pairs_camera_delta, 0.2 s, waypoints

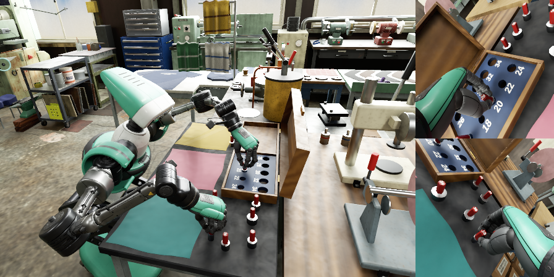R 10 246 723, 4 88 47, 97 -14 19, 1, tips 14 37 124, 24 59 126, 6 47 123, -9 41 58, -21 40 52. L 138 96 975, 5 89 46, -72 -29 64, 5, tips 15 -34 124, 23 -52 125, 7 -57 125, -10 -43 56, -22 -42 51. Base. Camera 606, -3 -88 -47

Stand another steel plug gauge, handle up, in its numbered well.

R: position x=+0 y=+0 z=+0 grip=-1 thumb thumb_x=+3 thumb_y=+10 thumb_z=-3 index index_x=-2 index_y=-11 index_z=-4 middle middle_x=+0 middle_y=-1 middle_z=-1 ring ring_x=-1 ring_y=+1 ring_z=-2 little little_x=+0 little_y=+1 little_z=-1 | L: position x=-1 y=+1 z=+0 grip=-5 thumb thumb_x=+0 thumb_y=-6 thumb_z=-2 index index_x=+0 index_y=+2 index_z=-1 middle middle_x=+0 middle_y=+3 middle_z=-2 ring ring_x=+0 ring_y=+0 ring_z=+0 little little_x=+1 little_y=+1 little_z=+1 | base forward=+0 left=+0 turn_left=+0.0
